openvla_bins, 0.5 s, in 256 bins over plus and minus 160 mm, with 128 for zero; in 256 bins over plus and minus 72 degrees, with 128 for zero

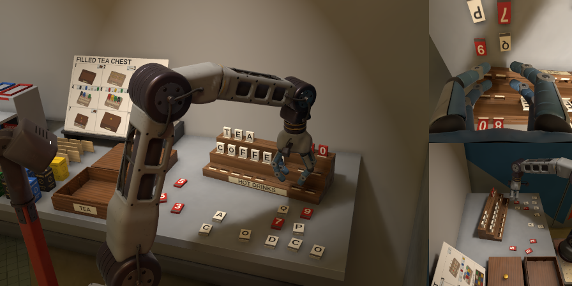R 224 91 1214, 6 86 50, -91 -16 38, 34, tips 18 -25 147, 18 25 147, -18 25 147, -18 -25 146. Base. Camera 1510, -6 -90 -44

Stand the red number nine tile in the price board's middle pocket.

151 163 112 79 122 146 69 128 128 128 128 128 128 128 128 128 128 128 128 128 128 128
